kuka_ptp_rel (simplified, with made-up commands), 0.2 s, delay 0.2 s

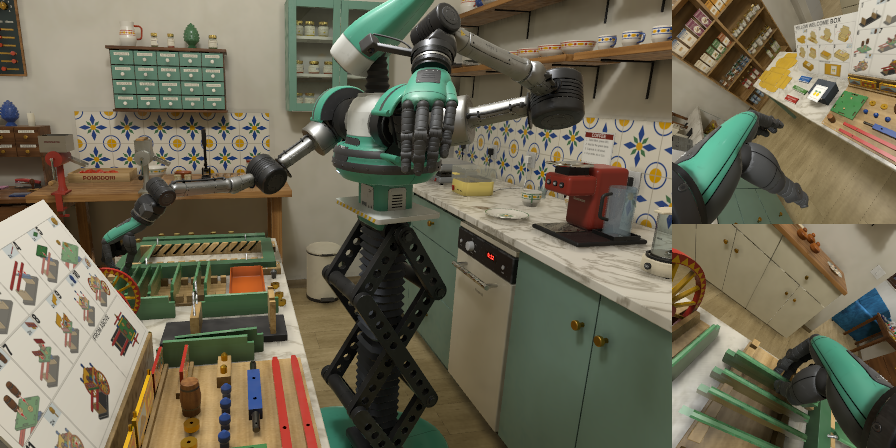R joints 53 -1 -35 46 3 -63 42, 671 -74 940, 1 1 -100, 98 -20 1, 3, tips 15 38 124, 24 55 126, 6 56 125, -10 40 63, -21 39 57. L joints 76 131 -51 123 85 -83 52, 235 568 1279, 1 0 -100, -57 -82 0, 96, tips 15 12 123, 21 -106 124, 4 -106 125, -13 -107 122, -28 -104 102. Torso joints 380. Base. Camera 613 1180 1366, -37 -89 -25, -92 38 2

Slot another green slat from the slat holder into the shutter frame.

R: PTP_REL {A1 -7.13, A2 8.90, A3 -1.04, A4 15.87, A5 -1.33, A6 -0.32, A7 2.36}
R: GRIP(0.0)
R: SET_ring({ring_x 0.1, ring_y 0.0, ring_z -2.5})
R: SET_little({little_x -0.7, little_y -0.1, little_z -1.2})
L: PTP_REL {A1 0.00, A2 0.00, A3 -0.12, A4 0.04, A5 -0.07, A6 0.09, A7 0.04}
